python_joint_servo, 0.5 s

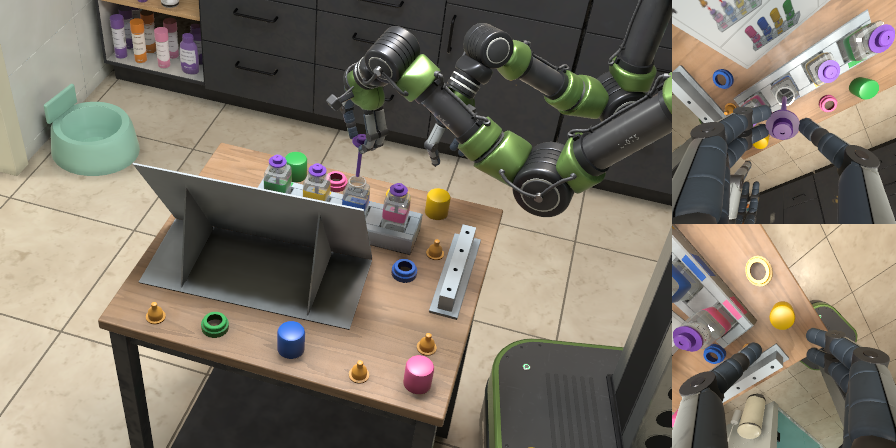R joints -16 -3 126 19 -87 155, 443 -81 162, 0 0 -100, -69 -72 0, 47, tips 0 -32 146, 12 31 147, -12 31 146. L joints -20 29 94 18 -88 156, 618 -11 230, -1 1 -100, 65 -76 -1, 29, tips 0 24 145, 12 -21 147, -12 -23 147. Torso joints 665. Base. Camera 578 1404 1299, 4 -74 -68, -99 -10 4
right.servo_j([-0.280, -0.054, 2.204, 0.330, -1.524, 2.702])
right.gripper.move(0.047)
right.move_thumb(0.000, -0.032, 0.146)
right.move_index(0.012, 0.031, 0.147)
right.move_middle(-0.012, 0.031, 0.146)
left.servo_j([-0.349, 0.510, 1.643, 0.319, -1.531, 2.718])
left.gripper.move(0.029)
left.move_thumb(0.000, 0.024, 0.145)
left.move_index(0.012, -0.021, 0.147)
left.move_middle(-0.012, -0.023, 0.147)
torso.move(0.665)
base.move(0.000, 0.000, 0.000)

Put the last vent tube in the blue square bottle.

right.servo_j([-0.280, -0.053, 2.203, 0.330, -1.525, 2.701])
right.move_thumb(0.000, -0.033, 0.146)
right.move_middle(-0.012, 0.032, 0.146)
left.servo_j([-0.345, 0.492, 1.592, 0.331, -1.474, 2.702])
left.gripper.move(0.014)
left.move_thumb(0.000, 0.018, 0.144)
left.move_index(0.012, -0.018, 0.146)
left.move_middle(-0.012, -0.017, 0.146)
